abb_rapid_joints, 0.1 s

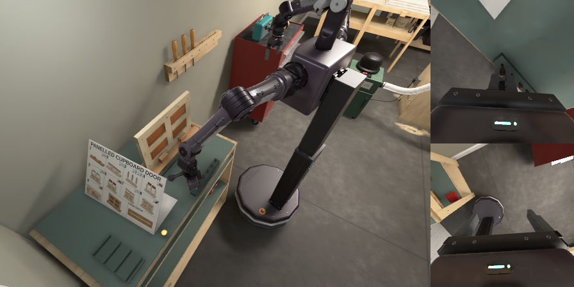R joints -32 132 34 117 -67 28 147, 430 -275 330, 0 0 -100, 0 -100 0, 110. L joints 5 104 -71 82 -30 27 -37, 165 646 70, -7 -12 -99, 86 -51 0, 12. Torso joints 856. Base. Camera -257 997 1050, 43 -48 -76, -71 -70 5
T_ROB_R: MoveAbsJ [-32.1,132.4,33.6,117.2,-66.9,27.6,146.7], vmax, fine, tool0;
T_ROB_R: g_MoveTo 110.0;
T_ROB_L: MoveAbsJ [4.7,104.0,-70.5,82.0,-30.2,27.5,-37.2], vmax, fine, tool0;
T_ROB_L: g_MoveTo 11.6;
Set_torso [855.9];
Set_base [0.0,0.0,0.0];

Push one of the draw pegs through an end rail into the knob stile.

T_ROB_L: MoveAbsJ [6.5,108.2,-73.2,85.4,-25.4,28.2,-36.8], vmax, fine, tool0;
T_ROB_L: g_MoveTo 0.0;
Set_base [-0.1,0.0,0.0];
